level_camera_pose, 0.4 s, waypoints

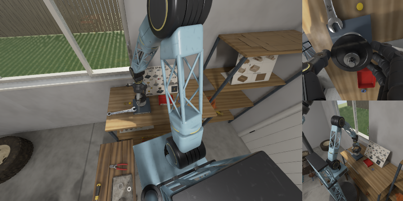R -95 697 566, 0 100 0, 12 0 99, 102, tips 0 -67 176, 30 50 178, 0 59 178, -30 49 178. Camera 854, 0 80 60, 100 0 0
R476674392500600500512500599102t500500500i500500500m500500500r500500500

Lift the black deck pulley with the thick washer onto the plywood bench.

R476674391500600500512500599080t500533498i500483498m500481499r500485498
